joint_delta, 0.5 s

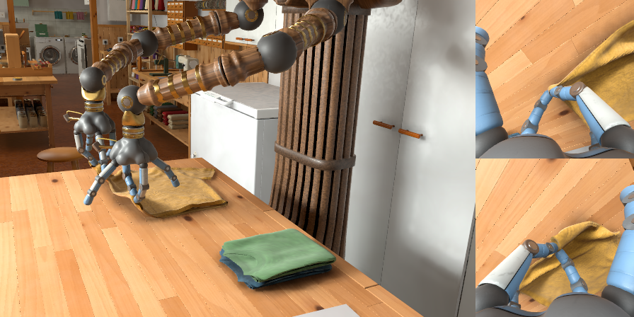R joints 21 75 -98 69 78 -77 -125, 798 -81 948, 1 0 -100, -99 10 -1, 0, tips 0 -4 175, 140 0 161, 0 15 175, -140 0 161. L joints 36 80 -108 76 83 -70 139, 780 236 929, 1 0 -100, 10 -99 0, 0, tips 0 0 172, 140 0 160, 2 -17 176, -138 0 161. Torso joints 473. Base. Camera 1242 1494 1440, -52 -80 -28, -84 54 3

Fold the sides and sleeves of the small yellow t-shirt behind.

R545525509620504459568500t500514490i500500500m500489494r500500500 L535520501573497487535500t500490493i499500500m498511494r498500499 B500500500
